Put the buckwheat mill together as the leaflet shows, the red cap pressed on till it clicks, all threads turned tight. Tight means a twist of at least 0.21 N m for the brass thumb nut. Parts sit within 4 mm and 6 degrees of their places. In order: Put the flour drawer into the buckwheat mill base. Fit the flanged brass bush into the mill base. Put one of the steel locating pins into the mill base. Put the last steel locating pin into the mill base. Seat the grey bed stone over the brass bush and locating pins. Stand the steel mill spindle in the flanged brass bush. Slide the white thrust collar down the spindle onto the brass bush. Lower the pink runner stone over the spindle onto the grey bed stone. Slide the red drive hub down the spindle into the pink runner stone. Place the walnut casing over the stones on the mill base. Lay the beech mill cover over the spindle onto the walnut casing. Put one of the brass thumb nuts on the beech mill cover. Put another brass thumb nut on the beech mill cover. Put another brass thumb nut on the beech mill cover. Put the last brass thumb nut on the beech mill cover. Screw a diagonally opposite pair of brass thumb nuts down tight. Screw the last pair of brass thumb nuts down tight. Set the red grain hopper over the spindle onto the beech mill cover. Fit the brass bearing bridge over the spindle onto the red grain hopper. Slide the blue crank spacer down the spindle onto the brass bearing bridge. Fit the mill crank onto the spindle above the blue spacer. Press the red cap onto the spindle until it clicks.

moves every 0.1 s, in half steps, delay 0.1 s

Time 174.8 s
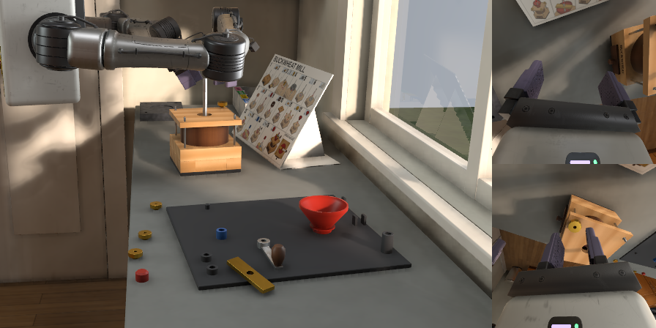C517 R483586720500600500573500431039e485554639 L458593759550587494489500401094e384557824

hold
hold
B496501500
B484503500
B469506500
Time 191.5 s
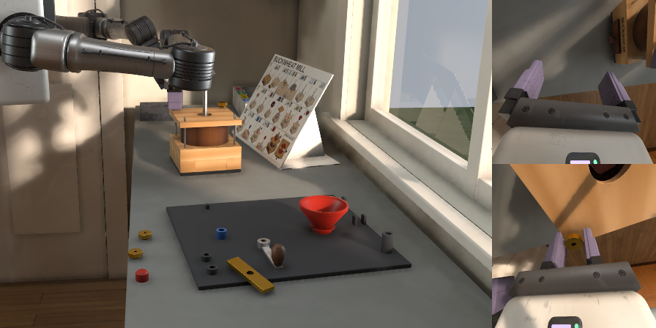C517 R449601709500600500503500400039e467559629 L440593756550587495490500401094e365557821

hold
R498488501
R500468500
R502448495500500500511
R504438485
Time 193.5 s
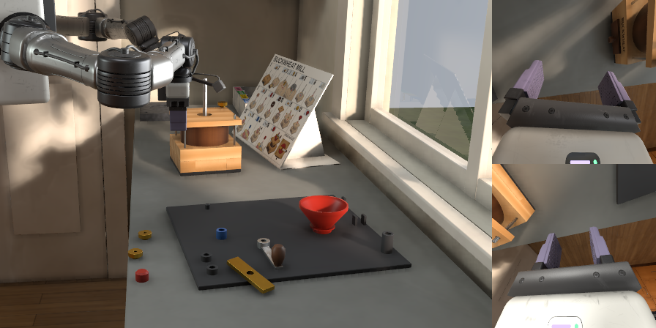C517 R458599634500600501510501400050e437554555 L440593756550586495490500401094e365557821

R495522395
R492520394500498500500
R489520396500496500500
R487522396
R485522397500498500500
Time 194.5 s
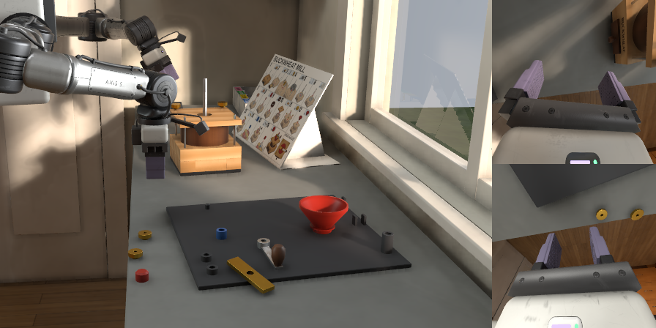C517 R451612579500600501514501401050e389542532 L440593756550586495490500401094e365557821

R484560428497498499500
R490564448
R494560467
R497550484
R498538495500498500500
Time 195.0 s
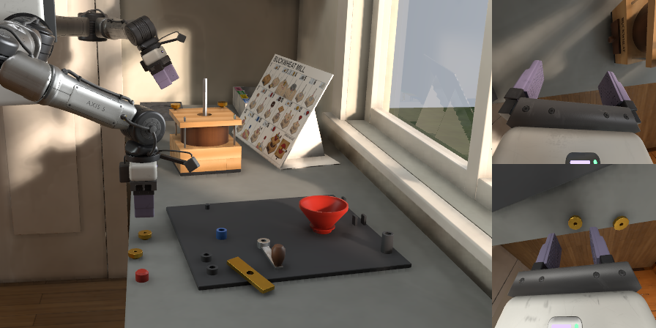C517 R448628567500600500515500401050e387540532 L440593756550586495490500401094e365557821

R499524498
hold
hold
hold
R501512502
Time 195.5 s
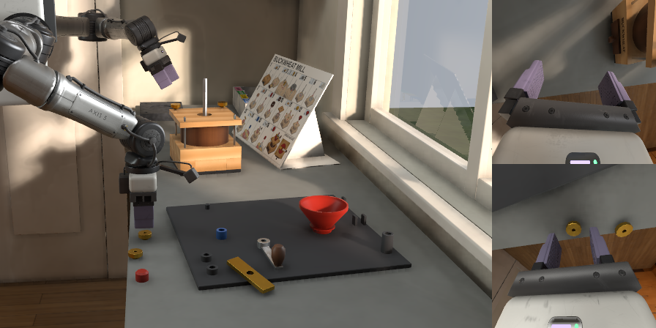C517 R448631567500600500516500401050e388541532 L440593756550586495490500401094e365557821

R501526502
R501534502
R500532500
R500526500
R500518500e504508498
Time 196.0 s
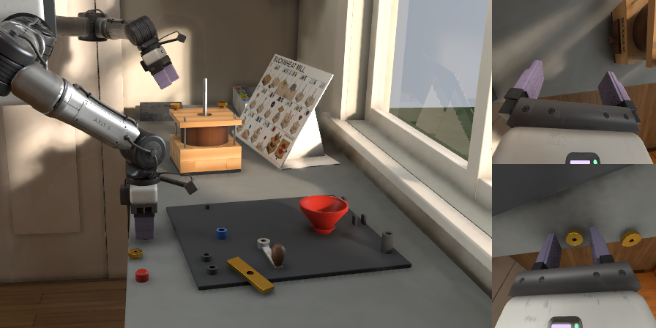C517 R448638567500600500516500401050e393543532 L440593756550587495490500401094e365557821

hold
hold
R500502500
R500500500500500500460
R500500500500500500460
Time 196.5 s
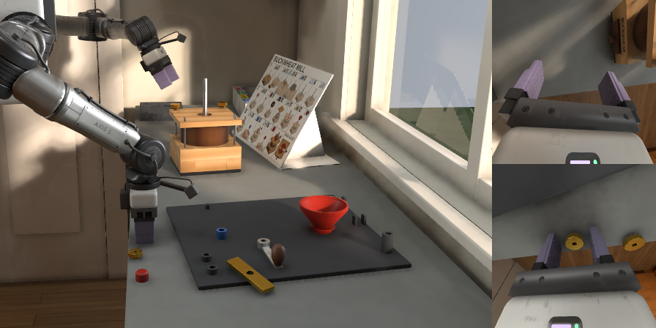C517 R448639567500600500516500401050e393544532 L440593756550587495490500401094e365557821

R500500500500500500460
R500500500500500500460
R500500500500500500465
hold
hold
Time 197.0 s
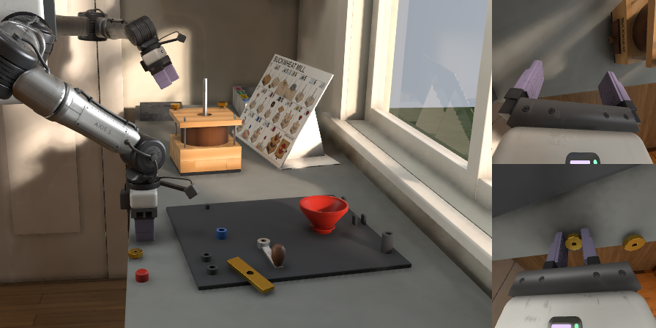C517 R448639567500600500516500401025e393544532 L440593756550586495490500401094e365557821

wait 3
R500482500
R502464505
R510454528500502500500
R520454555
R531454580500502500500
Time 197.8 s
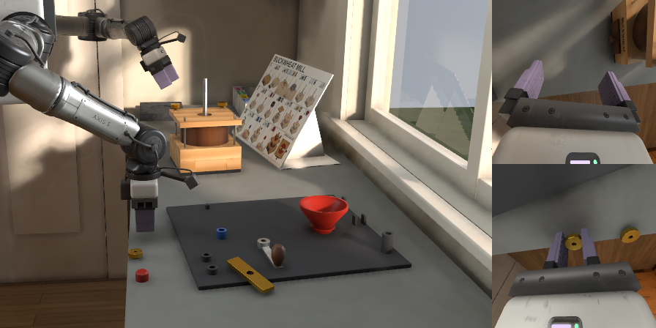C517 R449633569500600500516500401025e391543532 L440593755550587495490500401094e365557821

R534456592500504500500
R537458598
R535460598500502500500
R535462598500504500500
R536462600
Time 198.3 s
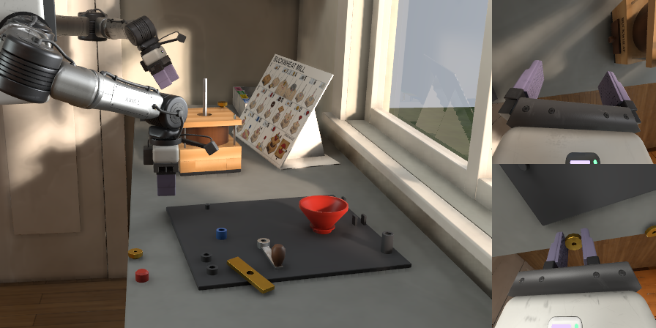C517 R459621595500600500513500401025e410549538 L440593756550587495490500401094e365557821

R537464599500502500500
R537464599500502500500
R537462599502504499500
R536462600
R535462598500504500500e584506570
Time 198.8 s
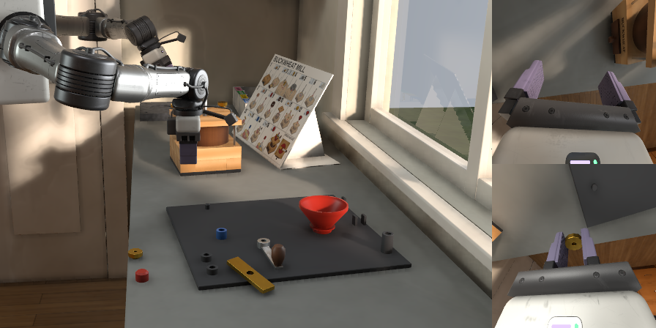C517 R468611622501600500510500400025e433554551 L440593756550587495490500401094e365557821

R537462598e582496577
R537462598500502500500e575498581
R537462599502502499500e568500584
R536464600502504499500e564496590
R536466600500504500500e558492592
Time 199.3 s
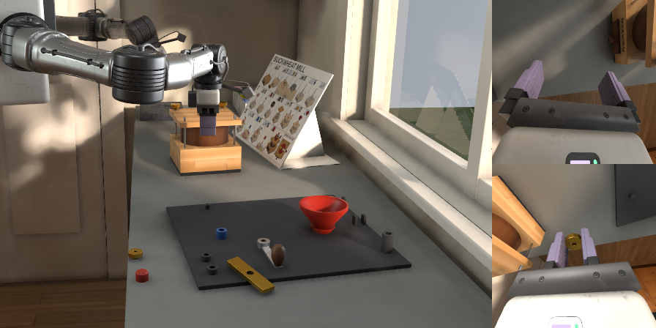C517 R478600648500600500507500400025e453554573 L440592756550586495490500401094e365557821

R535466598e554490597
R537466599502502499500e546482594
R537474598502504499500e539488592
R531480591
R528498577499502498500
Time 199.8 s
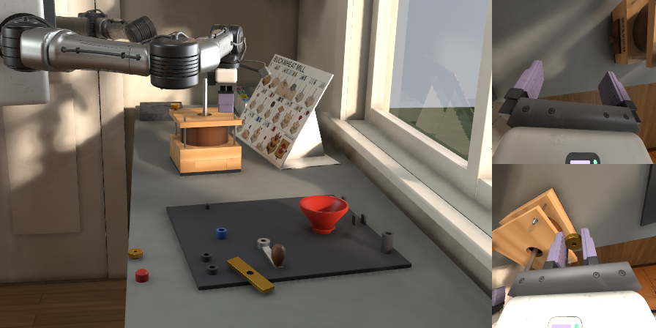C517 R488593674500600500504500400025e464551598 L440593756550586495490500401094e366558821

R522510560
R514522537
R505524517
R502516504
hold
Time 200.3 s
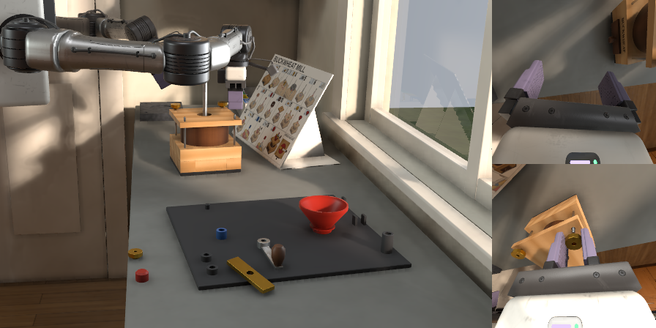C517 R492596685500600500503500400025e467553608 L440593756550587495490500401094e366557821

hold
hold
hold
R498506501
R498512501
R498514501
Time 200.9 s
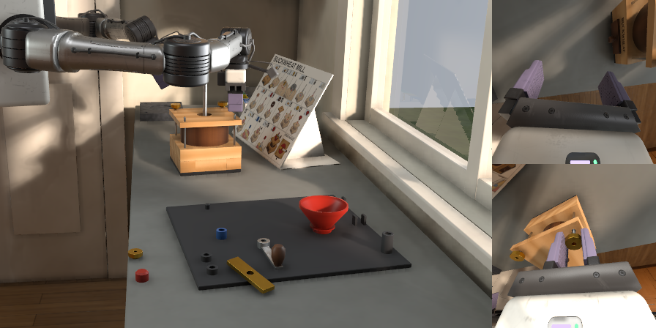C517 R492598685501600500503500400025e467553607 L440593756550586495490500401094e365558821

R500512500
R500510500
R500508500
R500510500
R500510500
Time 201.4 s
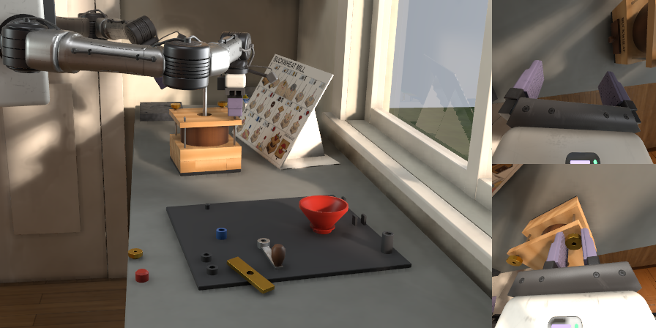C517 R492600686501600500503500400025e466555607 L440593756550586495490500401094e365557821

R500508500
hold
hold
R500502500500500500512
hold
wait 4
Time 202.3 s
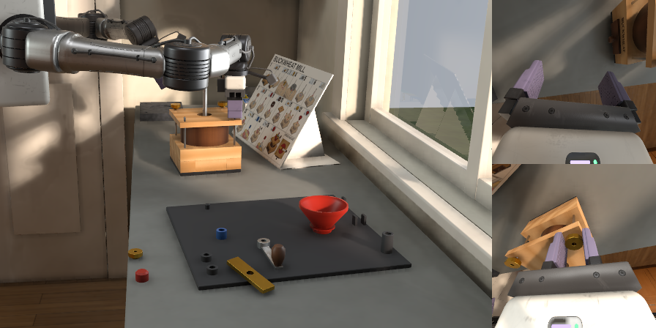C517 R491601685500600500503500400037e466555608 L440593756550587495490500401094e365558821

R500488500
R500468500
R499458494500500500513
R495462485
R487478460
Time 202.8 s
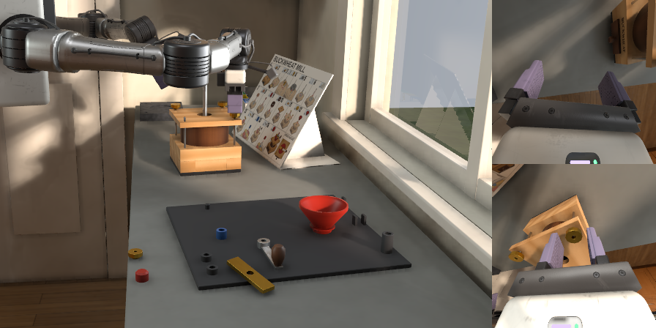C517 R491595685501600500503500400050e466552606 L440593756550586495490500401094e365557821

R477496429e482492429
R472510407500498500500
R470520397
R466526395501496502500
R465524395
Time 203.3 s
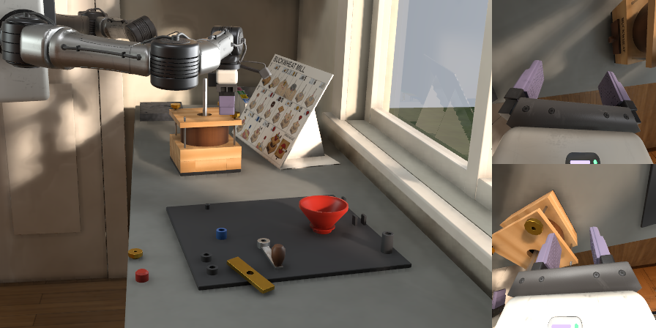C517 R485596664501600500505500400050e458553583 L440593756550587495490500401094e365556821

R467526396500498500500
R469528396498498501500
R469526396498496501500
R467526396
R466526395500498500500
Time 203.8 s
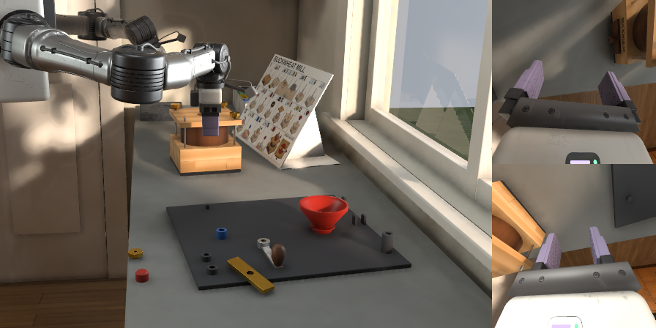C517 R476603636501600500508500400050e441553559 L440593756550586495490500401094e365556821

R467528396501498502500
R467528396501498502500
R467526396500498500500
R467526396500496500500e410486444
R466528395e410486455
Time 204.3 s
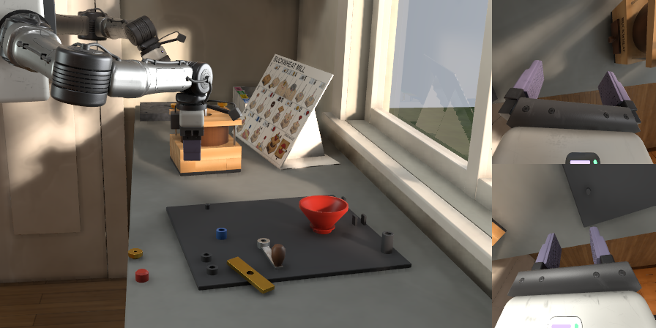C517 R467610608501600501510500400050e417550541 L440593756550586495490500401094e365557821

R467528396498498501500e412484458
R469526396498498501500e413480466 Le500498500
R469526396500498500500
R467526396500498500500
R466528395
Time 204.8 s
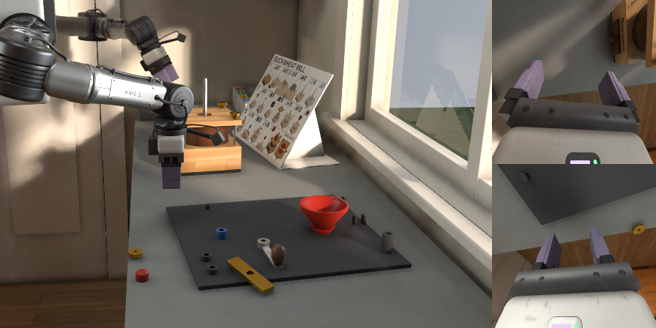C517 R458617581500600501512500401050e395545533 L440593756550586495490500401094e365557821

R467528396500498500500
R468528398500496500500e440486492
R471528404e452492495
R474528415e466492497
R477528429e478494499
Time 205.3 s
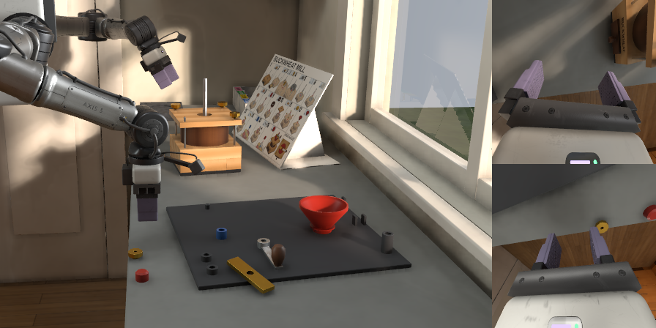C517 R450625554500600501515501401050e380540531 L440593756550586495490500401094e365557821

R484526448500498500500
R490522467
R495516483
hold
hold
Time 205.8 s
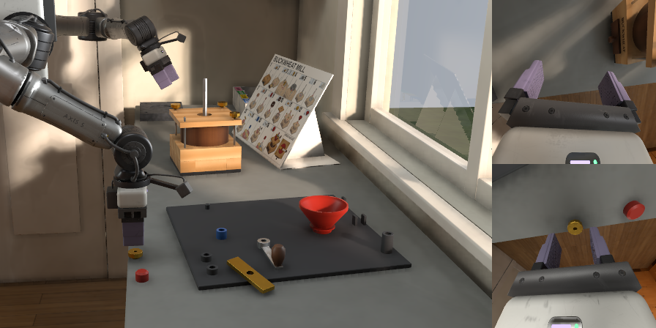C517 R447631544500600501516501401050e379540531 L440593756550587495490500401094e365557821

hold
R503512501497500499500
R504526500
R504534500
R502532499
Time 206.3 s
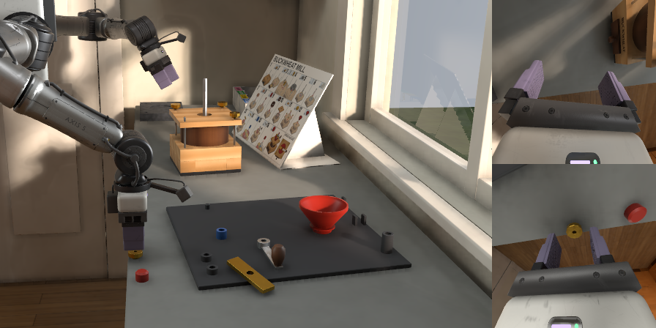C517 R447634544500600500515500401050e382541531 L440593756550587495490500401094e365557821

R500526500
R499518498
R500510500
hold
hold
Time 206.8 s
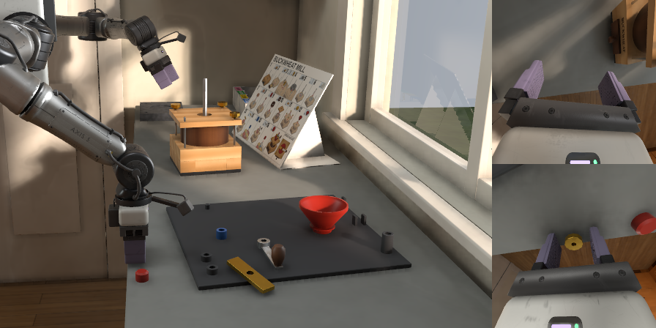C517 R447639544500600500516500401050e385542531 L440593756550586495490500401094e365557821

R500500500500500500460
R500500500500500500460
R500500500500500500460
hold
R500500500500500500460
R500500500500500500462
hold
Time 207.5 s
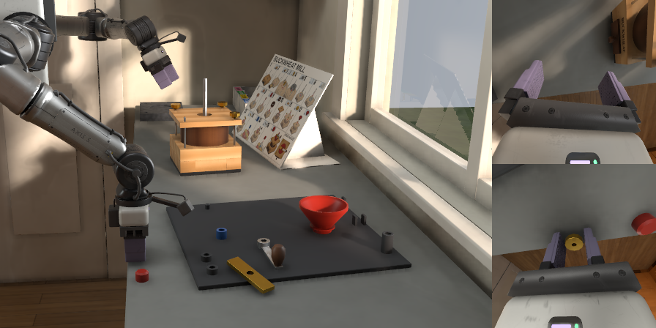C517 R447639544500600500516499401028e385542531 L440593756550586495490500401094e365557821

hold
hold
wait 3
R500482500
R501464506
R501456528e482496499
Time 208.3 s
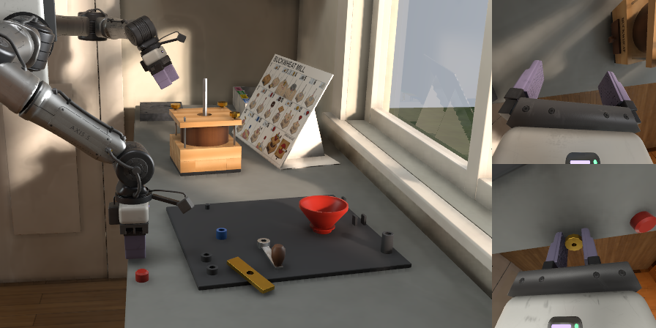C517 R447636545500600500516499401027e383541531 L440593756550586495490500401094e365557821

R504456553500498500500e487502499
R507458580
R509460594501498502500
R509462599501496502500
R510464601
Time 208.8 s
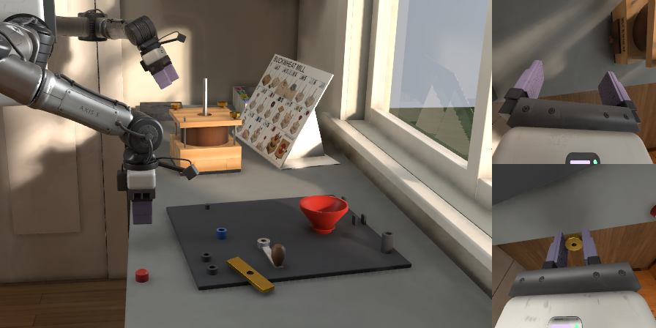C517 R449625565500600499518499402027e384541531 L440593756550586495490500401094e365557821

R508464602500498500500
R508466602500498500500
R510466601502496499500
R510466603502496499500
R509466603500496500500
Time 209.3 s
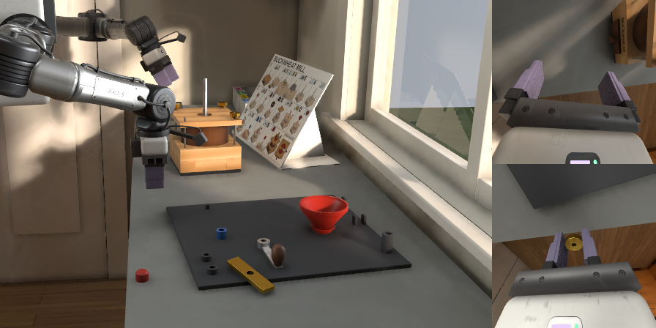C517 R451616589500600499520499402027e395544533 L440593756550587495490500401094e365557821

R509466603
R509466603501498502500
R510466601501496502500
R508466602500496500500e595514552 Le500502500
R510466601
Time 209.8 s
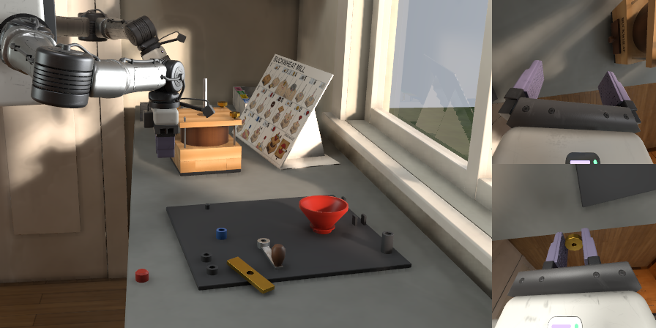C517 R454606619500600499523499403027e423552544 L440593756550587495490500401094e365557821

R510466601500498500500
R508468602501496502500
R509466603502496499500
R509466603502496499500e582498591
R509468603e576490598
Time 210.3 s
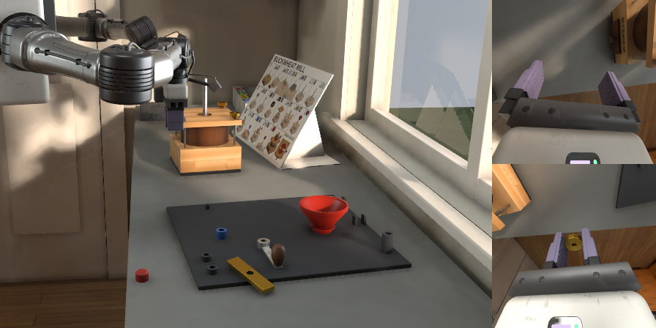C517 R456597646500600499525499403027e447553565 L440593756550587495490500401094e365557821

R509472603500496500500
R509480599
R507488591500498500500
R505500576500498500500
R504512559
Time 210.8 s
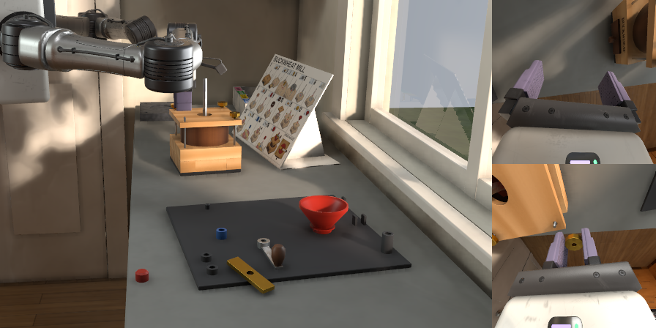C517 R458593671500600499528499404027e461552590 L440593756550587495490500401094e365557821

R503522536502498499500
R501524517
R500516504
hold
hold
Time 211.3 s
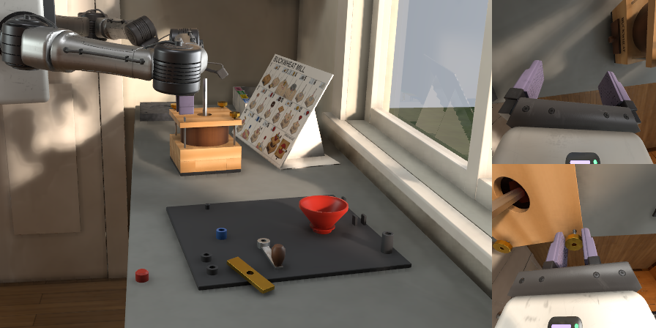C517 R459597676500600500528500404027e463555594 L440593756550586495490500401094e365557821

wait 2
R500502500
R500506500
R500510500
R500510500
R500510500
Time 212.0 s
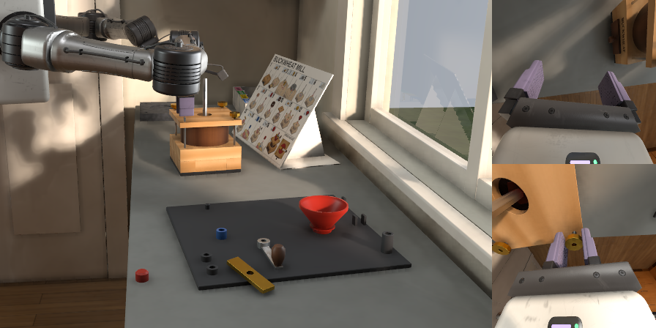C517 R459599676500600500528499404027e463556594 L440593756550587495490500401094e365557821

R500510500
R500510500
R500510500
R500506500
hold
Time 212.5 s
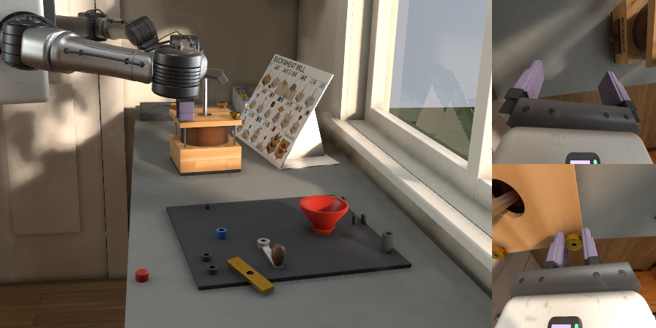C517 R459601676500600499528499404027e463557594 L440593756550586495490500401094e365557821

hold
R502502499500500500512
hold
hold
hold
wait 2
